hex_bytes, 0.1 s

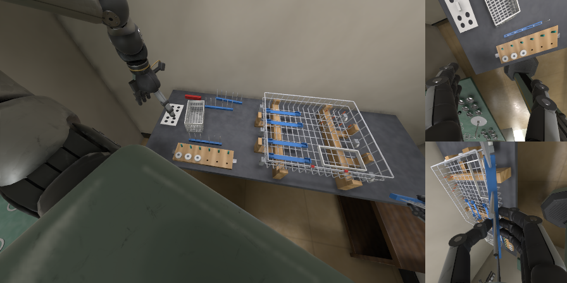R 609 443 62, -14 76 64, -24 60 -77, 9, tips 0 -15 144, 23 12 146, 0 12 146, -23 12 147. L -218 396 414, 0 100 0, 84 0 -54, 126, tips 0 76 145, 23 -74 147, 0 -74 147, -23 -74 147. Base. Camera 733, 0 85 53, 100 0 0

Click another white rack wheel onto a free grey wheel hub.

7F88047F8800800800FFF8008008008008008008008008008008008007F67FE7FE800800800000800800800800800800800800800800800800800800800
